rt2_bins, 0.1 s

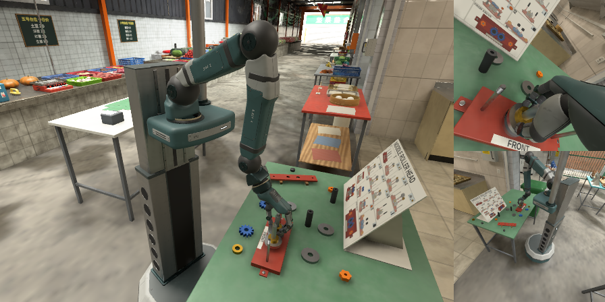R 460 61 64, 0 0 -100, 99 11 0, 29, tips 15 24 124, 24 69 125, 6 68 125. Base. Camera 795 -515 652, -64 64 -44, 70 71 1

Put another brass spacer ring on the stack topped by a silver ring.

0 128 128 128 128 128 128 159 128 128 128 128 128 128 128 128 128 128 128 128
